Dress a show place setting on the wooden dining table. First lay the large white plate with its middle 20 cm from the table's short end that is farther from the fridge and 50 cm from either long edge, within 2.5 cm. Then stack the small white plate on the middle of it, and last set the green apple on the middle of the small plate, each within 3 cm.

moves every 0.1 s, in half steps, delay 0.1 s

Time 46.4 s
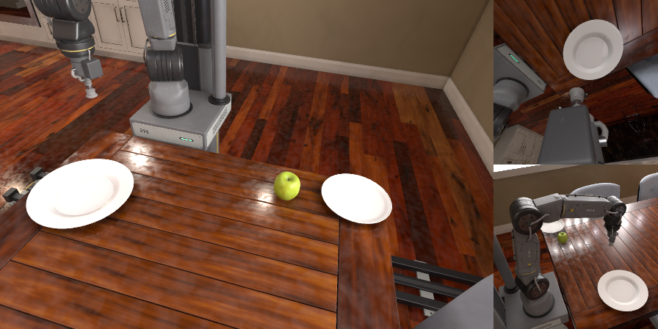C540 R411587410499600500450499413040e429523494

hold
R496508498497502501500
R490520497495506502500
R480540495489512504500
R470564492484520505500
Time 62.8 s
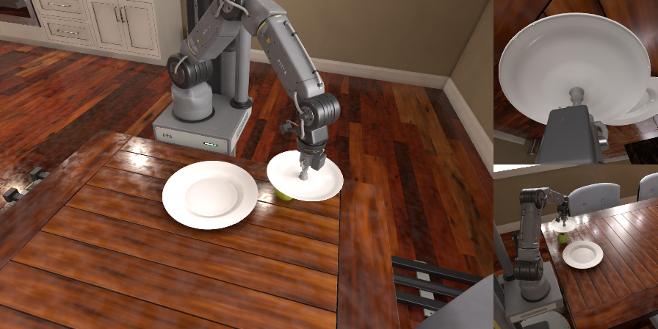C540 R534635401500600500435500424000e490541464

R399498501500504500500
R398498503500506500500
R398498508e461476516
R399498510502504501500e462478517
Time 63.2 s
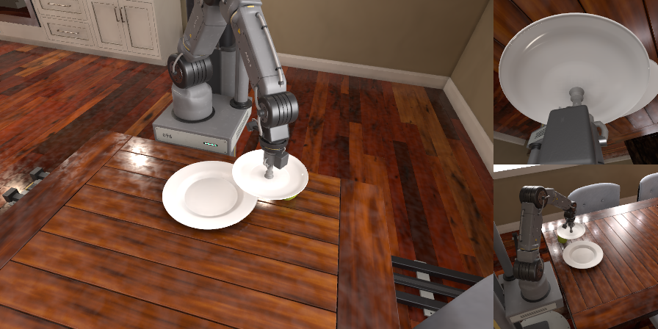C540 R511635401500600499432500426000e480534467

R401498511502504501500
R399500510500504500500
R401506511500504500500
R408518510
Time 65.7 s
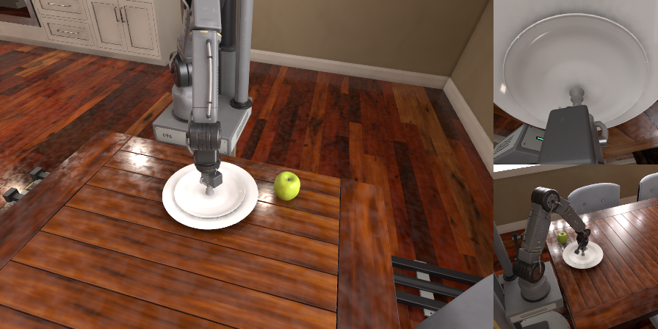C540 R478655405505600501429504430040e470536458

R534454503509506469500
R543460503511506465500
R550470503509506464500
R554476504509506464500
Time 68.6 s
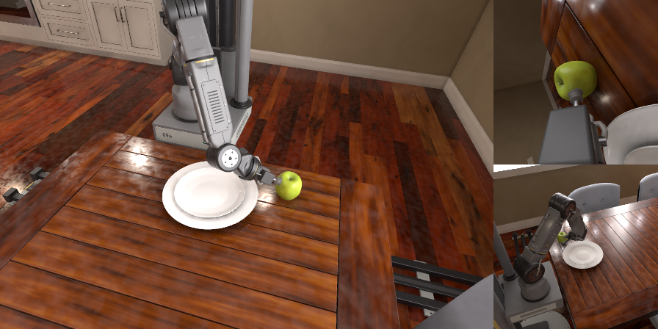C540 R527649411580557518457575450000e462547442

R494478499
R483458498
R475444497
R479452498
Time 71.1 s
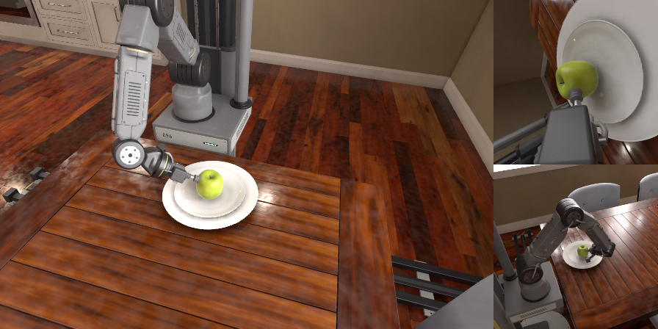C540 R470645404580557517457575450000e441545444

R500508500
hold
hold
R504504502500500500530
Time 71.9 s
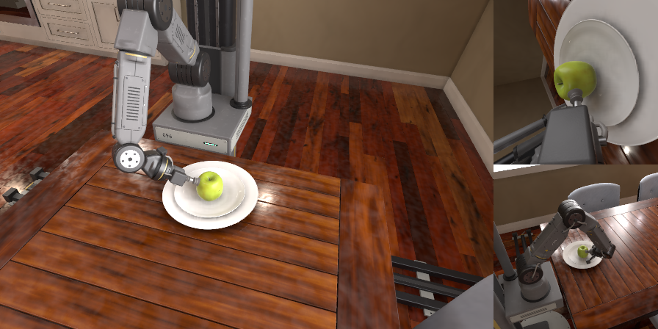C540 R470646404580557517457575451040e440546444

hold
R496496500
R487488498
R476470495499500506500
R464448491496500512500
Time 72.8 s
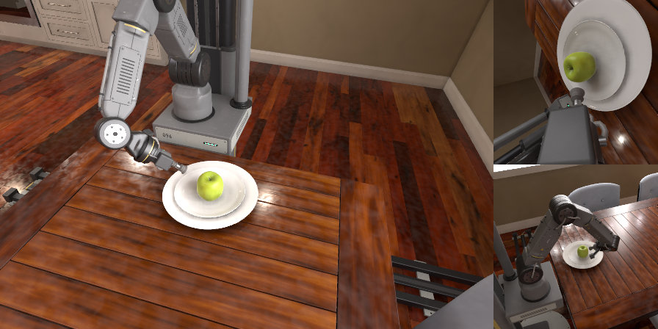C540 R460628401572568515447567448040e443535458

R478448496498500513500
R487466496498498508500
R494482499500498504500
R498492499
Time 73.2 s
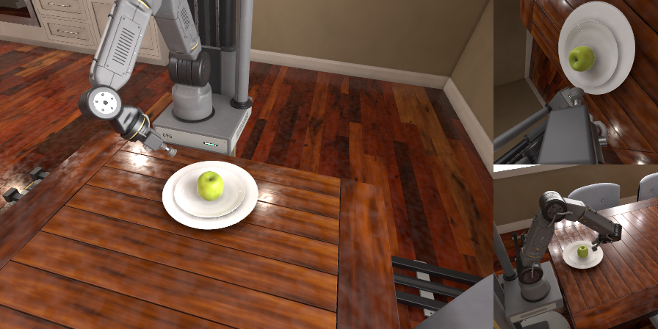C540 R456618401566574514442562447040e444532463

hold
hold
hold
hold
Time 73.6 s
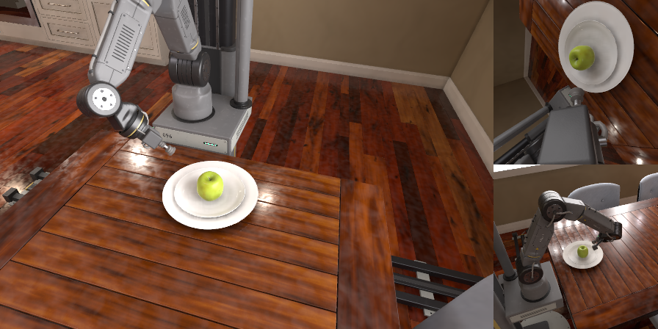C540 R456617401566574514442562447040e444532463

hold
hold
hold
hold
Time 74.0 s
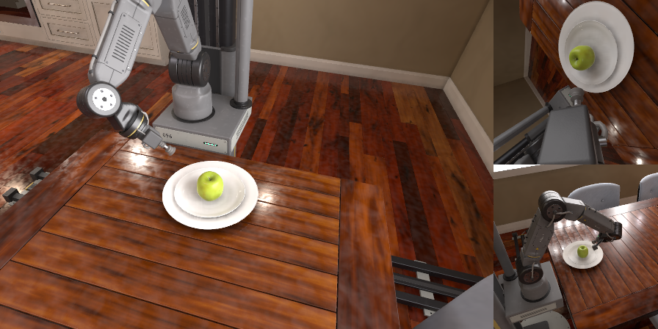C540 R456618401566574514442562447040e444532463

hold
hold
hold
hold
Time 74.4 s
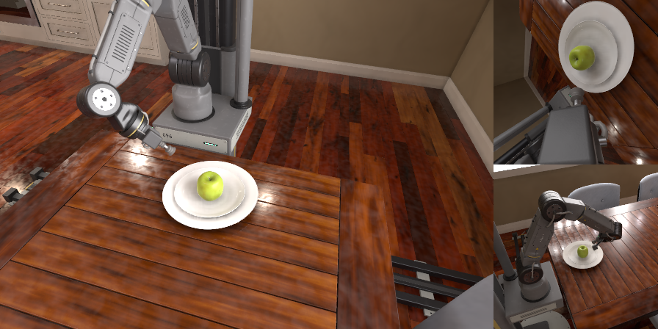C540 R456618401566574514442562447040e444532463

done
